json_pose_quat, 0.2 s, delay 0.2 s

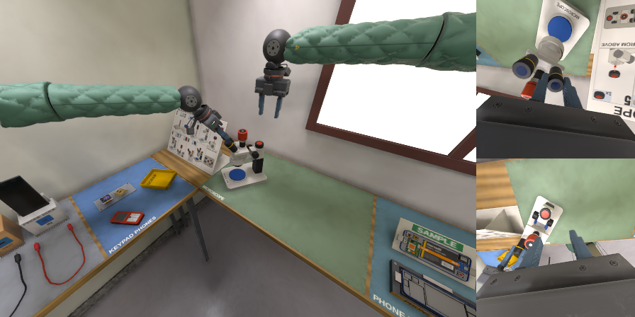R 747 -112 350, 1 1 -100, -49 -87 -1, 53. L 758 65 239, 18 -55 -82, 86 49 -15, 28. Base. Head 0 37. Camera 151 2 583, 79 1 -61, 1 -100 0
{"right": {"position": [0.747, -0.112, 0.350], "rotation": [0.004, -0.968, 0.251, -0.004], "gripper": 0.053}, "left": {"position": [0.758, 0.065, 0.239], "rotation": [0.220, 0.457, 0.836, -0.208], "gripper": 0.028}, "base": [0.000, 0.000, 0.000], "head": [0.008, 0.643]}

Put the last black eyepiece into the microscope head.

{"left": {"position": [0.757, 0.065, 0.239], "rotation": [0.220, 0.457, 0.836, -0.209], "gripper": 0.042}, "head": [0.011, 0.643]}
